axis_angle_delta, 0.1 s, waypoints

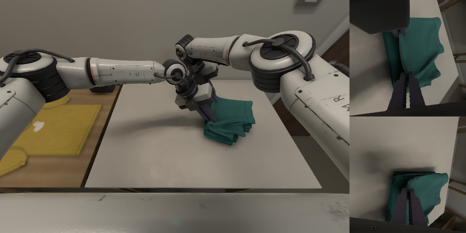R 538 -183 872, -24 -56 -79, -20 -77 60, 6. L 431 -151 872, -9 -60 -79, -25 -76 60, 7. Base. Head 0 54. Camera 142 0 1289, 58 0 -81, 0 -100 0

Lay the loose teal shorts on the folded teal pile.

right position: 0.1 0.0 -0.1; rotation: 0.00 -0.02 -1.00 0.6; gripper: 0.4
left position: 0.0 0.2 -0.2; rotation: 0.60 0.72 -0.36 0.3; gripper: 0.6
base: 0.0 0.0 0.0
head: 0.9 -0.4
